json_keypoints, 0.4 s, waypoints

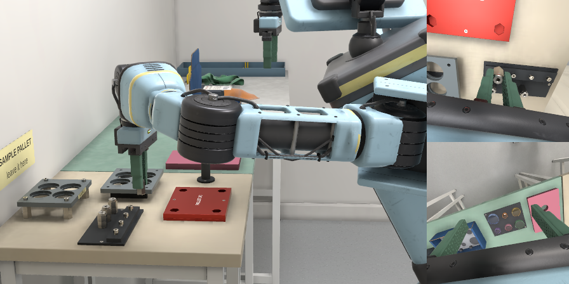R 375 -398 247, 0 0 -100, 0 100 0, 110. L 564 177 79, 0 0 -100, 0 100 0, 16. Base. Camera 127 1398 511, 22 -94 -26, -98 -22 -2
{"right": {"points": [374.9, -398.0, 367.3, 375.0, -463.1, 247.4, 375.0, -333.1, 247.3]}, "left": {"points": [563.9, 177.0, 199.3, 564.0, 195.6, 79.3, 564.1, 159.2, 79.2]}, "base": [0.0, 0.0, 0.000]}

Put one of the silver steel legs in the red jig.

{"right": {"points": [374.9, -398.2, 366.9, 374.9, -463.2, 246.9, 374.9, -333.2, 246.9]}, "left": {"points": [529.7, 85.3, 196.3, 529.3, 95.1, 76.3, 531.0, 75.2, 76.3]}, "base": [-0.1, 0.0, 0.000]}
